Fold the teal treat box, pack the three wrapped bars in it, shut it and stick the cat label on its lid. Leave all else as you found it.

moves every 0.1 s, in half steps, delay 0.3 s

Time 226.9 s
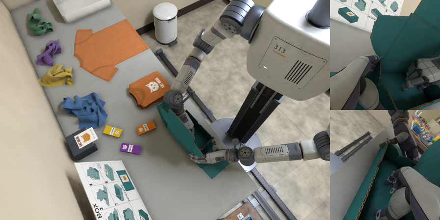C564 R524787365500600499554499416045t512504624i515584625m506544574r490540566l479539560e546716450 L541780340449547572580496560096t506524615i524380615m507380618r491383614l471389597e659725319

R502472498502490500500t501503500 Li500506503r500504502
R500434500500496500500t502504500i501498500e492488516
R500408506t502502500i502496500r500500499e492482526 L500500500
R496400512498500500500t501499500i501500500r499500500e488476532 Lr500504502
R482412528494500498500i500501500e487468540
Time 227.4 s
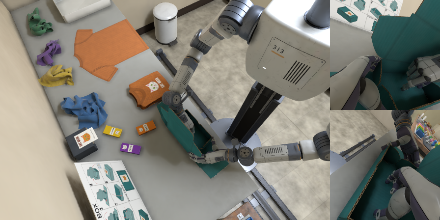C564 R524783365500600500561500421045t514506624i514588625m506544574r490540566l479539560e543715452 L540780340449547572580496559096t506525616i525381616m508381619r492385616l471390598e659726319

R465430549486500496500e493458552
R453446567482498494500e503456556 Li499505502m500511503r500505502
R447454575478498494500
R445458577478500494500
R445460577478500494500
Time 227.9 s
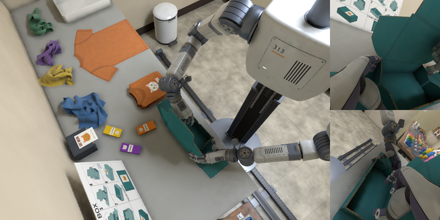C564 R519760373502600493561493421044t515506624i515587625m506544574r490540566l479539560e542705464 L540780340449547572580496559096t506525616i525381616m508381619r491385616l471390598e659725319

R453466565482498496500
R475484534
hold
R500502498500500500500
Lt498488504i499504502r499506502
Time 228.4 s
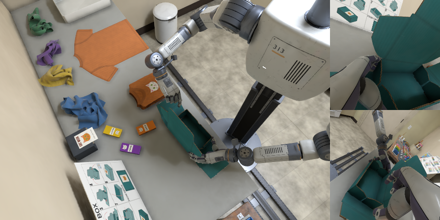C564 R506749390506597475561476424044t515506624i515587625m506544574r490540566l479539560e544698472 L540780340449547572580496559096t506525616i525381616m508381619r491385616l471390598e659725319

hold
R492506512496500496500t500505500i500495500
R475516538488500490500
R463522557480500486500
R457526565478500484500t500503500i500496500
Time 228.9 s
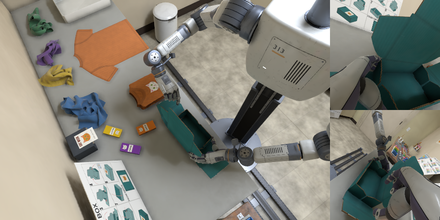C564 R506749391507596474561476425044t515506624i515587625m506544574r490540566l479539560e544698472 L540780340449547572581496559096t506524616i525380616m508381619r491386617l471390598e659725319

R463530557482500486500i500496500
R469536544488500490500t500503500i500495500 Lm499512503r500504502
R475542534492498494500t500504500
R478546530496498496500t500504500
R484550520496498496500i500497500 Lt497494502i500502501m500507502r500502501
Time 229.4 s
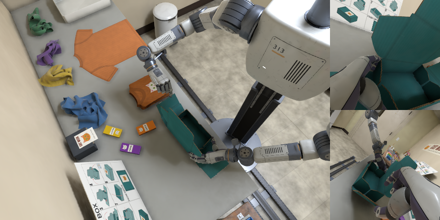C564 R497756405519589459557456430034t515512624i515579625m506544574r490540566l479539560e541700468 L540781340449547572580496559096t506524616i525380616m508381619r490386617l471390598e659725319

R498556502t501509499i501489499m500500498r500500498l500500498 Lt500499500i500501500m500501500r500501500
R512556484498500498500t500502500i500497500m500499500r501500500l500499500 Lt498502499i500498499m500498499r500498498l500498499
R522544472498500498500t500499500i500503500m500500501 Lt500504498i500497498m500497498r500497498l500497497
R527524462494500496500t500491500i500512500r500500501l500500501 Lt498503498m500498498
R531504456488498492500i500509500
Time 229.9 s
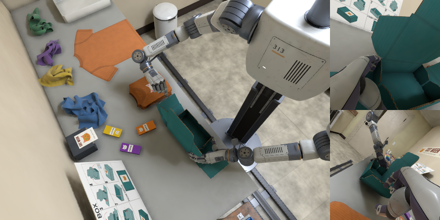C564 R494769409523586455556450433022t515520624i515571625m506544573r490540565l479539559e536705461 L540781340449547572580496559096t507524616i525379615m508379618r490385616l471390598e659725319

R527494460486498490500t500495500 Lt497499499
R514494478 Lt499499499m500501500
R504498494496500498500 Lt501499499i500502500
Lt502500500m500502500r500500499
Lt502500501
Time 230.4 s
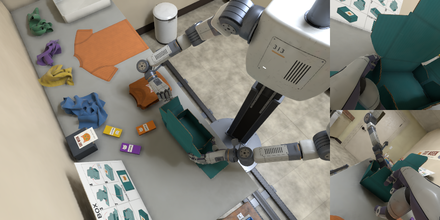C564 R501772399528580448553441438035t515512624i515581625m506544575r490540566l478539560e538710456 L540781340449547572580496559096t505528613i525375612m508376616r490382614l471387595e659725319

Lt510500501i496500500m496504501r497499500l500497498
Lt509495503i496502501m496504501r497501502l500499500
L502498500t504491505i498505503m497506502
Lt502489505i499506503m499505502
Lt501504498i500501502m499498499r500496497l500496497
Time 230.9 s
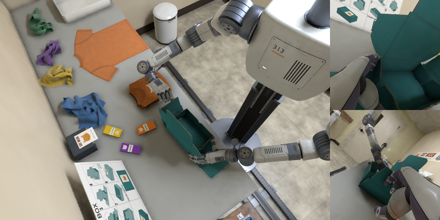C564 R501772399529580447553441439036t515511624i515581625m506544575r490540566l478539560e538710456 L540780340449547572581496559096t511527614i523376611m506377616r489381614l471385594e659726319

Ri500501500
Lt501508496
hold
R498500500t500506500i499496500
R486498506504490504500t500505500i500495500
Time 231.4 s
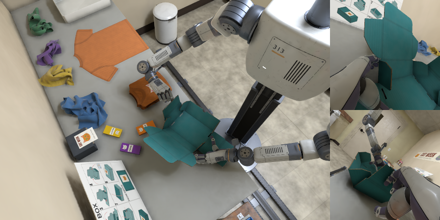C564 R501772399528580447553441439036t515511624i515581625m506544575r490540566l478539560e538710456 L540780340449547572580496559096t515525615i521379614m504379616r487379613l471382592e660725319

R470494514508478506500t500501500i500499500
R460492517510474508500t500505500i500495500m500500499r500500499l501500499
R458490519512478510500t501512499i501488499m500500497r500500497l501500497 Li501501500
R460484525512486510500t501519497i502481497
R466474531512494512500t500497500i500504500m500500501r500500501l500500501
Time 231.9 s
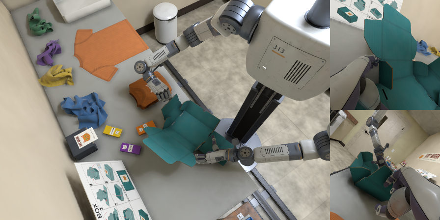C564 R497771401531583453560445443031t515515624i515578625m506544575r490540566l478539560e530708454 L541780340449547572580496559096t515527614i521379615m504379616r487378612l471382591e660725319

R482454520516500518500l500500502
R502434500522502522500t499490502i499511502e525460564
R528440470524504520500t499488501i499511501e531466558 Li500499500
R551458447524502516500t500491500i500509500e529480536
R563476431524502512500
